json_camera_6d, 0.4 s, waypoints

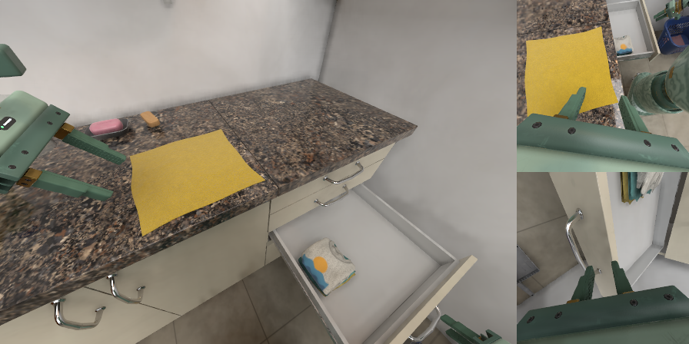R 522 422 467, -8 3 100, -37 -93 0, 32. L -238 4 273, 51 43 74, 16 80 -58, 60. Base. Head 0 46. Camera 742, 0 -70 -72
{"right": {"position": [0.522, 0.422, 0.467], "rotation": [-0.926, 0.369, -0.081, -0.370, -0.929, -0.003], "gripper": 0.032}, "left": {"position": [-0.238, 0.004, 0.273], "rotation": [0.844, -0.413, -0.343, 0.157, 0.801, -0.578], "gripper": 0.060}, "base": [0.000, 0.000, 0.000], "head": [0.001, 0.800]}

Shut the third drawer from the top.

{"right": {"position": [0.524, 0.478, 0.508], "rotation": [-0.943, 0.320, -0.089, -0.301, -0.936, -0.183], "gripper": 0.032}, "left": {"position": [-0.238, 0.004, 0.273], "rotation": [0.844, -0.413, -0.343, 0.157, 0.801, -0.578], "gripper": 0.060}, "base": [0.000, 0.000, 0.000], "head": [0.000, 0.799]}
